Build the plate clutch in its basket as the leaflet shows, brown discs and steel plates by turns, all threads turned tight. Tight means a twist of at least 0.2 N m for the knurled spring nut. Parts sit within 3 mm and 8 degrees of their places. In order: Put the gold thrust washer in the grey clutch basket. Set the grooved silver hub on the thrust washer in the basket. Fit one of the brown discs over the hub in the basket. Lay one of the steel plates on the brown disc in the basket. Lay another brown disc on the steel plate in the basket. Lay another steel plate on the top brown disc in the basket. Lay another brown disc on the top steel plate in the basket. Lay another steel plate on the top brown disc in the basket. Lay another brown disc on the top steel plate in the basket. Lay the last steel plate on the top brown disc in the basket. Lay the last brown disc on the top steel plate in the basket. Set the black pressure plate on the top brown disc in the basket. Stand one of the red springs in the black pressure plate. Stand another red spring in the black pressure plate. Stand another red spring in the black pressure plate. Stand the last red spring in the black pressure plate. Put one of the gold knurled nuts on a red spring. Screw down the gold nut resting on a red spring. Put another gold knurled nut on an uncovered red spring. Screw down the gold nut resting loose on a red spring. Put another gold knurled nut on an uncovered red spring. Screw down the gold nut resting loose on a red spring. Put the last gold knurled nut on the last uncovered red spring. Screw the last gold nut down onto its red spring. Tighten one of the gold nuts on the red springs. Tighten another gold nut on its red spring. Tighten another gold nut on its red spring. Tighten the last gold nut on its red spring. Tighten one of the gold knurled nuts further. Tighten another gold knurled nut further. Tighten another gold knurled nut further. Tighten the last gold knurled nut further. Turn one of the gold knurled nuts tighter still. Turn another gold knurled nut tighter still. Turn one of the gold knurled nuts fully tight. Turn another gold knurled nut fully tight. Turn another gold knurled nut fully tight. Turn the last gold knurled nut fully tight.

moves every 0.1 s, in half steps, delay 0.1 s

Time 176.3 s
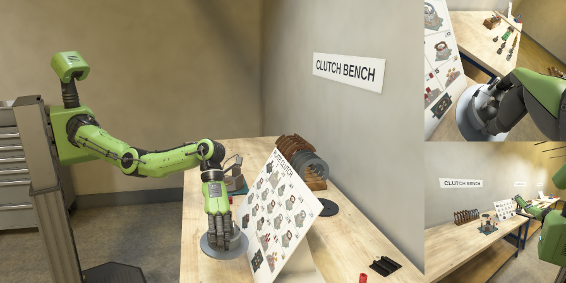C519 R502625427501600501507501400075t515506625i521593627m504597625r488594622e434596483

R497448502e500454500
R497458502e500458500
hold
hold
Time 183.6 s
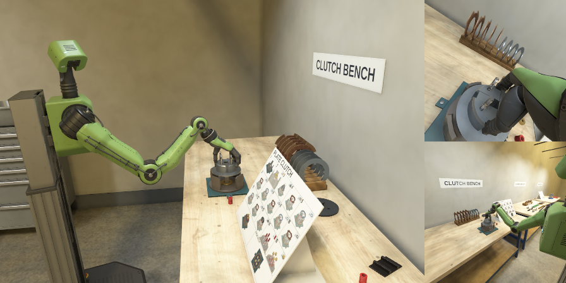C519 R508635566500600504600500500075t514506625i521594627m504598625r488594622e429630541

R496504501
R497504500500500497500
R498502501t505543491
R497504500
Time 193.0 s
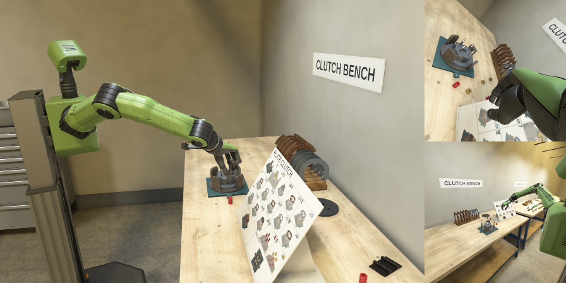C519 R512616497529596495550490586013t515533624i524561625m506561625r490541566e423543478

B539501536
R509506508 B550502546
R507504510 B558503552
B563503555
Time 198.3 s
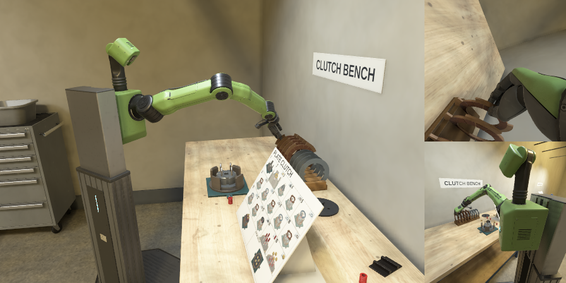C519 R582627626556583504490503599001t515537624i524553626m506553626r490541566e507549566

Rt502520492i498492496m499492495r500500497
Rt502521491i497490496m499490495r500500497
Rr500500497
Ri498490496m499490495r500500497
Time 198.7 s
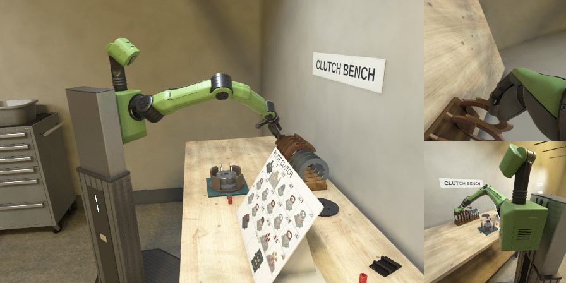C519 R582627626556583504490503599000t515540623i524553625m506553625r490541563e507549566

Rr500500497
Rr500500497
hold
R500496500r500501498
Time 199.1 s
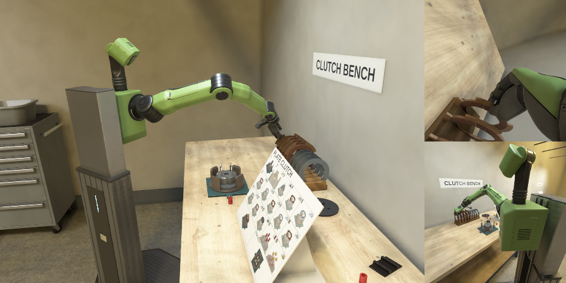C519 R582627626556583504490503599000t515540623i524553625m505553625r490541559e507549566

R502484500502498504500
R502470500503496508500
R506458501503496510500r499501499
R508448501501498512500
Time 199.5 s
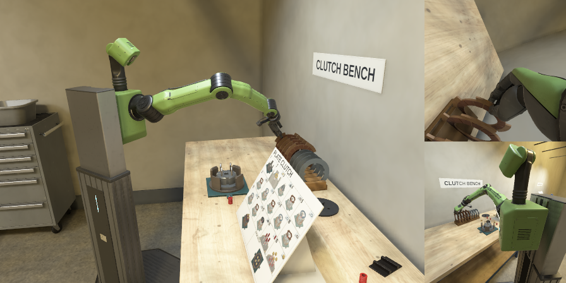C519 R582623626552585506488501599000t515540623i524553625m505553625r490542557e507549566

R510438501499500512500
R512432501499498510500
R508430501500494504500
R504436502503486494500
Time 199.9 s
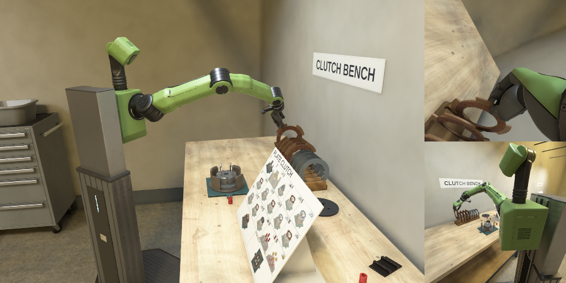C519 R584611626545589507486500599000t515540623i524553625m505553625r489542556e507544570

R494456499508472477500
R483484494511458465500
R477500492512452459500
R475504494512450459500
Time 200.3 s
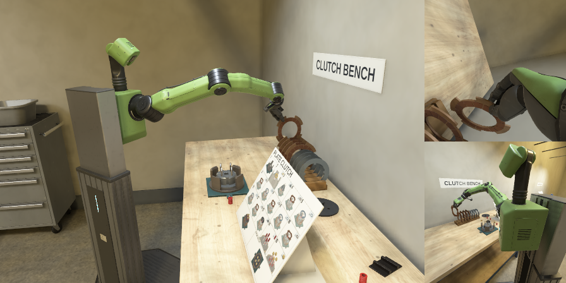C519 R583603626557579523464499593000t515540623i524553625m505553625r489542556e505544565

R473506495512450459500
R473506493512450459500
R473508491512452459500
R473510487512452457500
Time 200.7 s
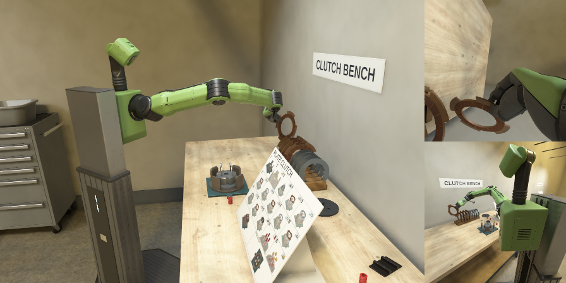C519 R578603626564558551434507575000t515540623i524553625m505553625r489542556e504552554

R472512483512452457500
R472512477514452456500
R469516473514454454500
R469518467516454454500
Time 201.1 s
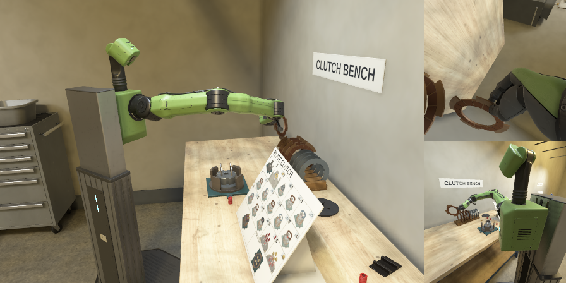C519 R572605623556533576417525550000t515540623i524553625m505553625r489542556e503561548

R466520461516454454500
R465524455516456454500
R465524449518456454500
R460526444517458452500t502519492i497489495m500489494r500501499
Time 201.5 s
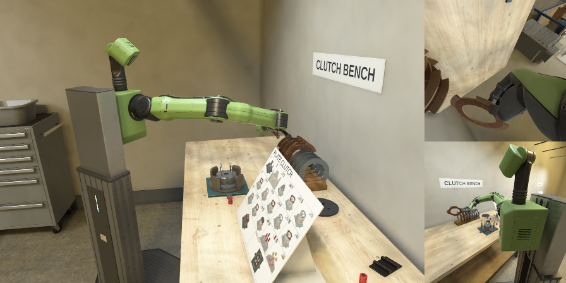C519 R564609615534508594417549526000t515540623i524553625m505553625r489542556e502568545

R458528438517458452500
R457526434517458452500
R455528432517458452500
R453528432517460452500
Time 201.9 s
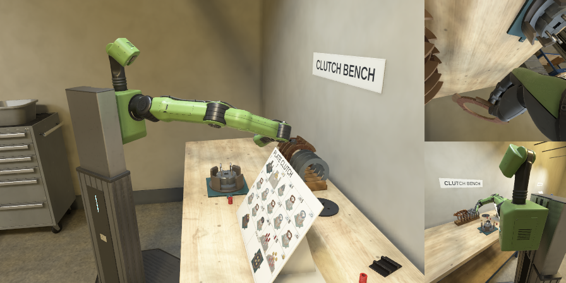C519 R555614602503489599432573511000t515539624i524552624m507553625r489543555e501573543

R453528434516460454500i497491496
R454526436516460456500
R454526440516460456500
R454526444516458458500
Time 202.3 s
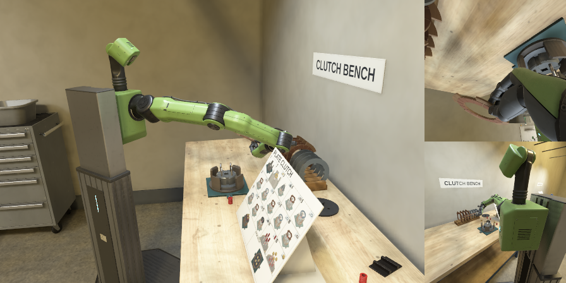C519 R544620587470481594457590504000t515539624i523552624m507553625r489543555e501575543

R455526448516458460500
R459524452515462466500
R468520463514470475500
R477512474510478483500
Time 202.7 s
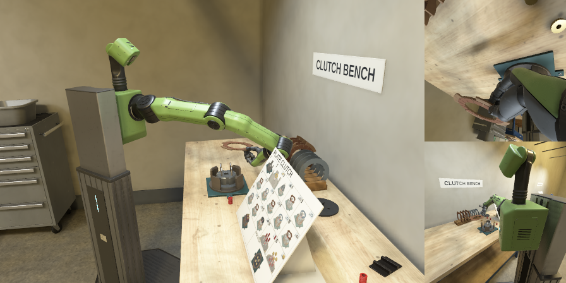C519 R534626576441483579480598506000t515539624i523552624m507553625r489543555e502575545

R487506487505488489500
hold
R498498500500498500500
hold
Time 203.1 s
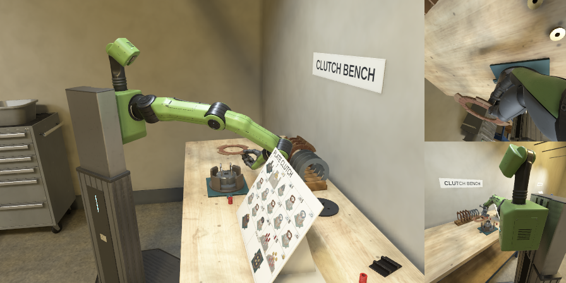C519 R532627573434485574486599508000t515539624i523552624m507553625r489543555e503575546

hold
R510504523498510500500
R521512548498520500500
R531516571498528500500
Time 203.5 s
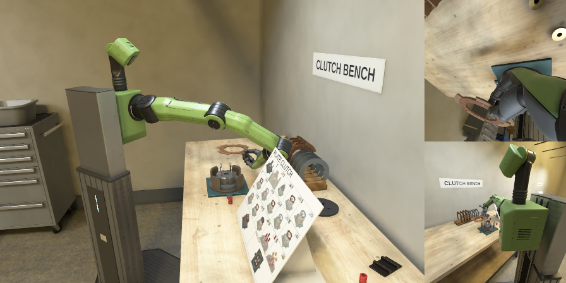C519 R533628576437485576486599508000t515539624i523552624m507553625r489543555e503575546

R539516587498534502500
R544518596498540502500
R544520600500542500500
R542520602500544500500
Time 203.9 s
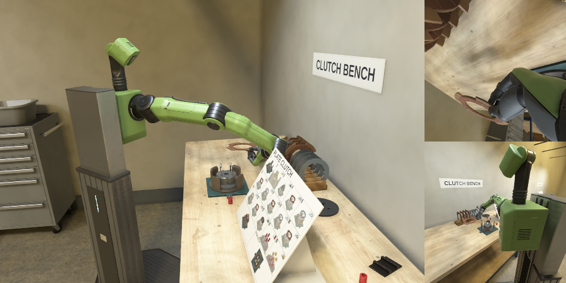C519 R542631595458486589488599510000t515539624i523552624m507552624r489543555e502575544

R538520605500546500500t502522491i498492497m499491495
R534518605502548500500
R529516606502548500500
R522512600500550498500
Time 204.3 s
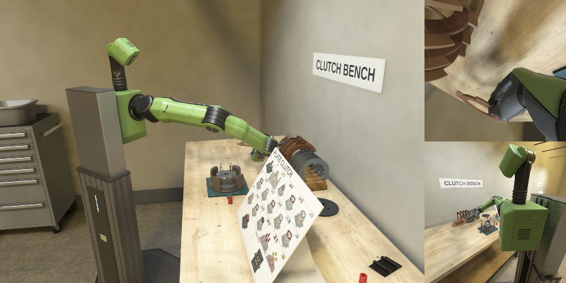C519 R550635617487485598492599514000t515539624i523552625m508553624r489543555e500577541

R513508591498550498500
R502502580498548498500
R493496567498548498500
R485490556498548498500
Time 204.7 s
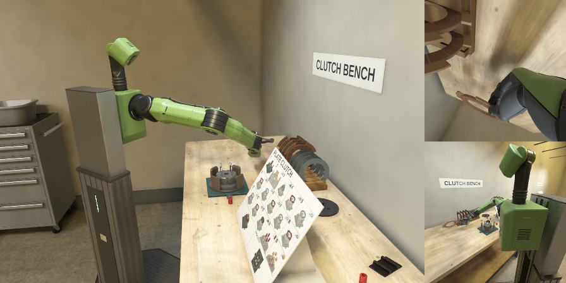C519 R553636635521486597498599515000t515539624i523552625m508553624r489543555e499579540

R476486543496546498500
R467480529496544498500
R459472516498544496500
R452464503498544496500
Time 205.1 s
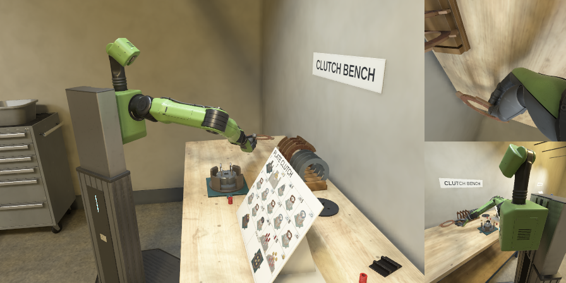C519 R549633642551488585504599512000t515539624i523552625m508553624r489543555e500578540

R447458489498542496500
R444452479500540496500
R443448473504538496500
R453454472504530496500
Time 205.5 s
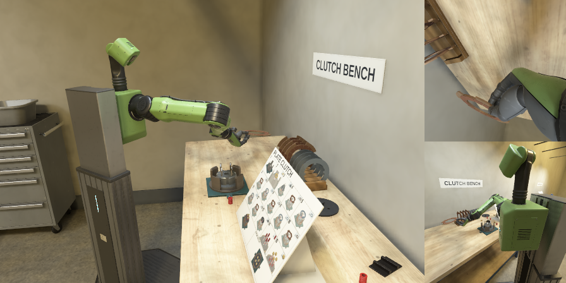C519 R539624639573487567510599509000t515539624i523552625m508553624r489543555e501573543

R466464477504522496500
R483480488
R495492494
R502498498
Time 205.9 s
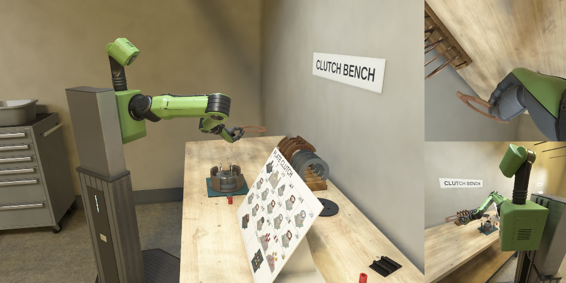C519 R532618635581484557513599509000t515539624i523552625m508553624r489543555e503566547

hold
Rt502522490i499493497m498490495
hold
hold
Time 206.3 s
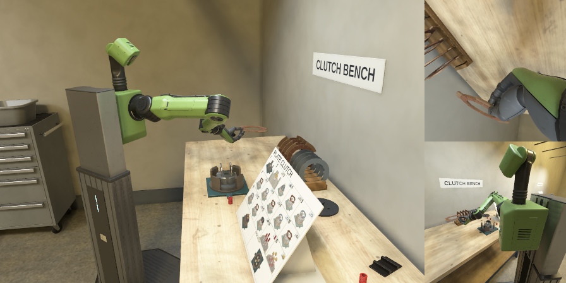C519 R533618635581484557513599509000t515539624i523552625m508553624r489543555e503567547

R500496500
hold
hold
hold
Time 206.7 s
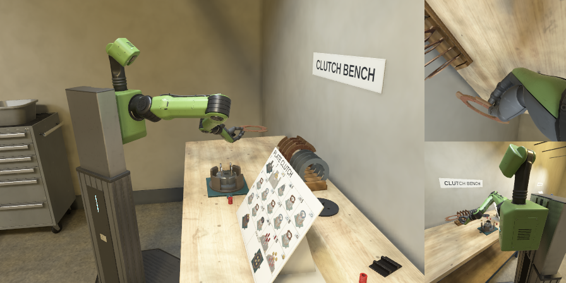C519 R533618635581484556513599509000t515539624i523552625m508553624r489543555e503566547

R500498500 B497500496
B489500483
B477501465
R497496492 B466502448
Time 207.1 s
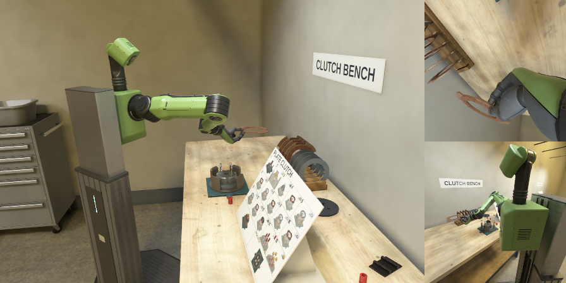C519 R533618629583484554513599508000t515539624i523552625m508553624r489543555e501566544

R494494489502502498500 B458502438
B455503434
B457503435
B463502444
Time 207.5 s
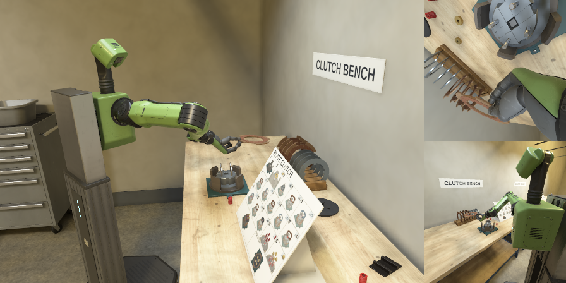C519 R524618586591484537515599506000t515539624i523552625m508553624r489543555e480567512

B472501459
R504500505500500500500 B483501476
R505500507 B493500493
B495500511
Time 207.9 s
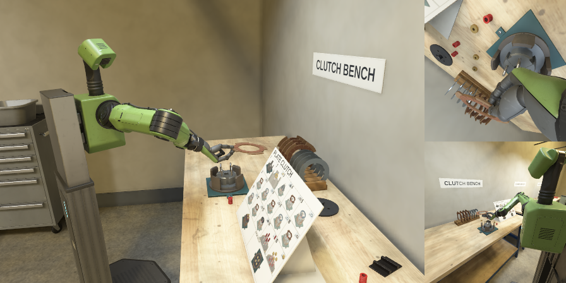C519 R515617563595484528516599505000t515539624i523552625m508553624r489543555e461567490

B490500525
R498498501 B483500539
R493494499 B477499551
B473499562
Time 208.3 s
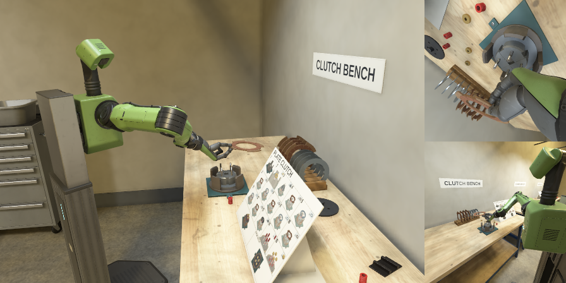C519 R513618574592484535515599506000t515539624i523552625m508553624r489543555e463565495

R499500504500498500500 B469498570
R501500504 B466498576
Rt503522490i499494498 B465498579
B465497579
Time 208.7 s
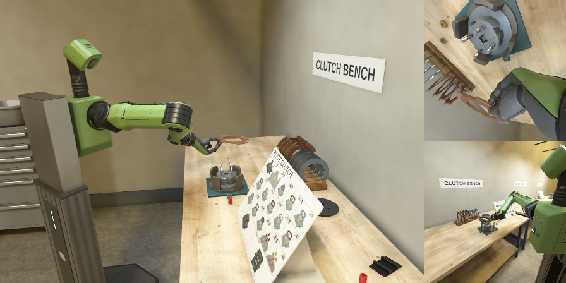C519 R500618596583484554513599509000t515539624i523553625m508553624r489543555e467565508

B466497578
B468498572
B471498563
B475499554
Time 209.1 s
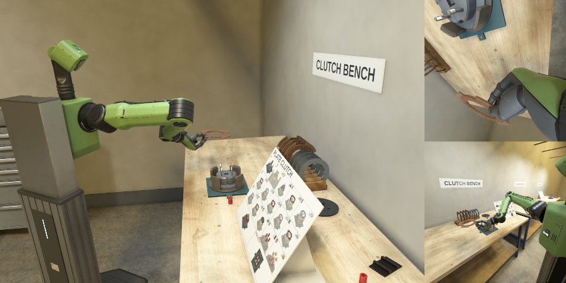C519 R482618616569484570511599512000t516539624i524553625m508553624r489543555e469565523

B481499543
R502500500 B487499529
B493499516
R502500498
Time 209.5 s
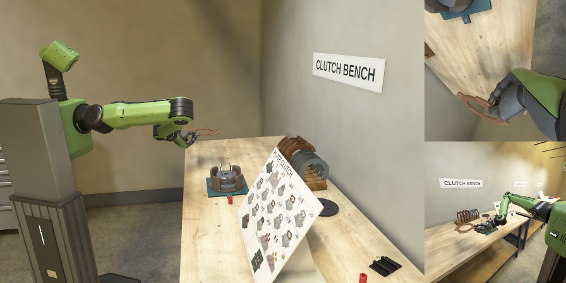C519 R470618625561484578510599513000t516539624i524553625m508553624r489543555e468565532

hold
hold
hold
R500500498500502500500 B500500500
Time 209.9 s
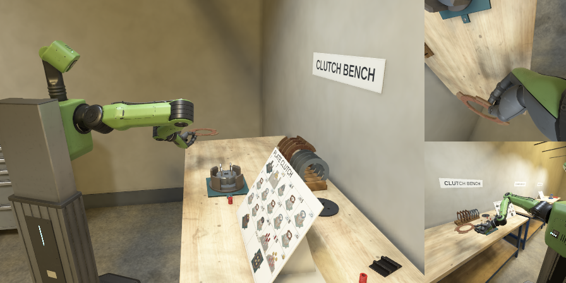C519 R470618624561484578510599513000t516539624i524553625m508553625r489543555e468567531

R507502485500508498500
R514506470500518498500
R522510451500528498500
R528512440499534496500e500508498
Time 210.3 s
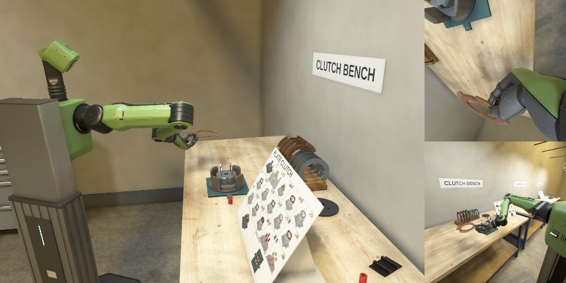C519 R473619620567484572511599512000t516539624i524553625m508553625r489543555e468569530

R528514432499538496500e500506500
R529514428499540494500e499508496
R528516422501540496500e497522487
R529520420501540496500e496528481
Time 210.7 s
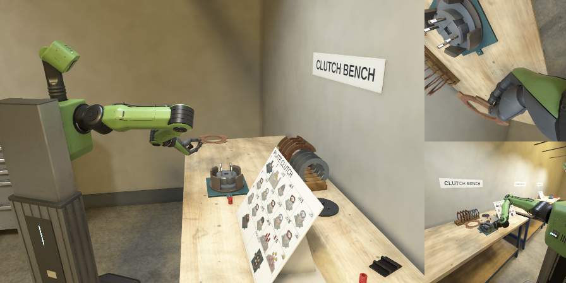C519 R479622605583482552517598507000t516539624i524553625m508553625r489543555e468571529

R527520420501540496500e494528478
R527522420501540494500
R527522420501540494500
R524522421501540494500
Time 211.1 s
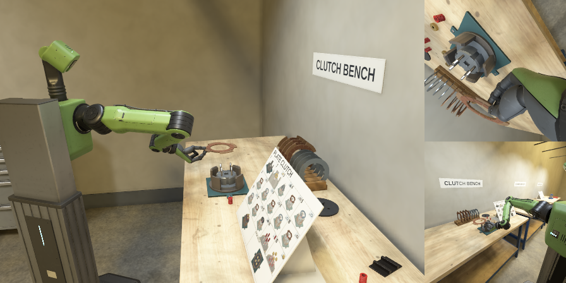C519 R485627587594479527521598502000t516539624i524553625m508553625r489543555e467577526

R520522424501540496500
R516520430501536496500
R509518447500528498500
R505514464500520498500
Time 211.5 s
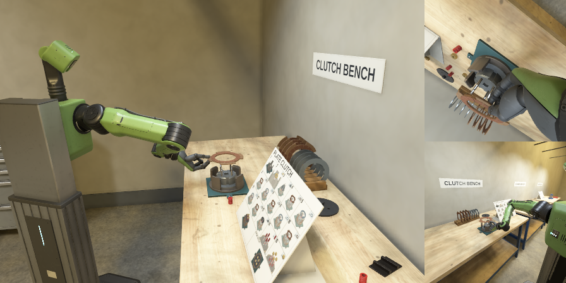C519 R489631571597476501524597497000t516539624i524553625m508553625r489543555e464586519

R502506482
hold
R500498500498500500500
hold
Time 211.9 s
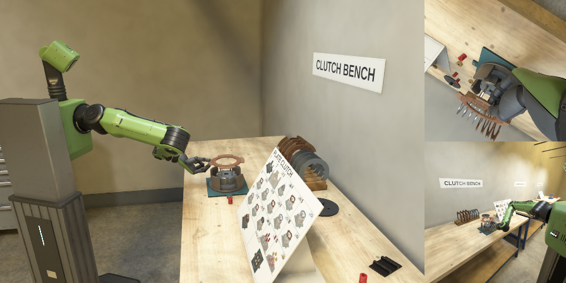C519 R489633568597476495524597495000t516539624i524553625m508553625r489543555e462589516

hold
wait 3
R500500498
hold
hold
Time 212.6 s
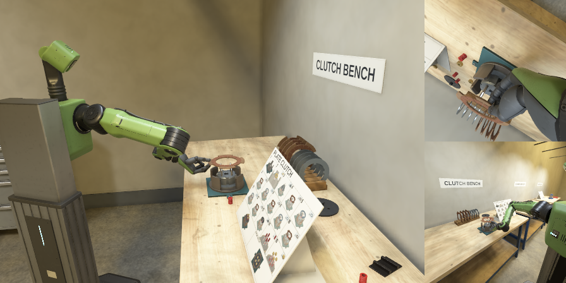C519 R489633568597476495523597494000t516539624i524553625m508553625r489543555e462589516

hold
R500518500499498504500
R500536498500494510500
R501542496502494511500
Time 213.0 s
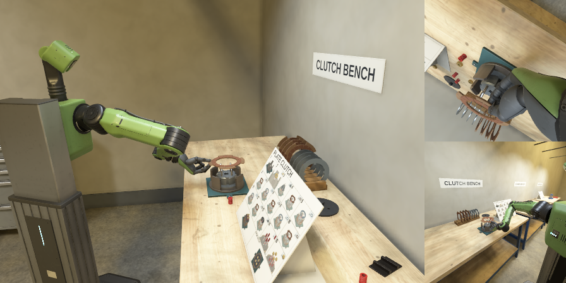C519 R490634568597477496522597494000t516539624i524553625m508553624r489543555e462590516

R501536496502496511500
R498532498500498508500
R498528500500498508500
R498522500499498506500
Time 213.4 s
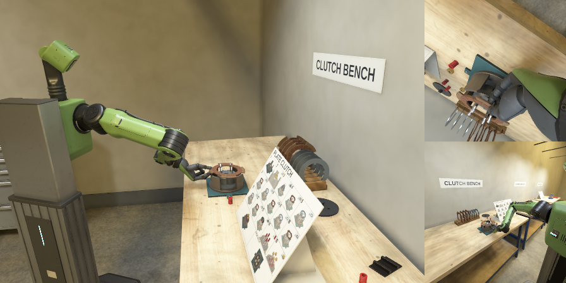C519 R490643567599485499515599496000t516539624i524553625m508553625r489543555e461591514

R500518500499500506500
R500516500499500504500
R500516500501500504500
R500516500501500504500
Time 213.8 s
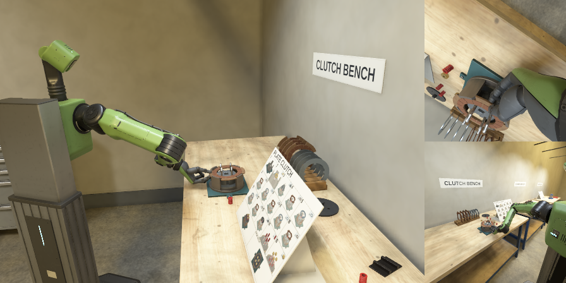C519 R490647567599490499510599496000t516540623i524553625m508553625r489543555e459595511

R500516500501500504500
R500512500
hold
Rt501520492i498492497
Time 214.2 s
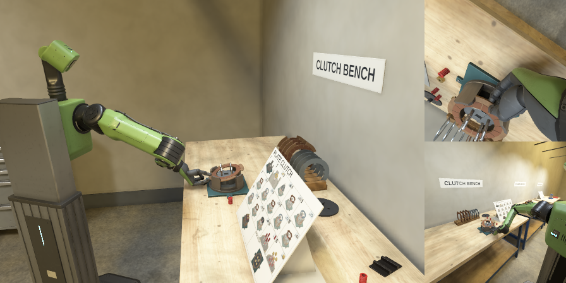C519 R489650567600493499507600496000t516540623i524554625m508553625r489543555e457597510

hold
R500500500
hold
hold
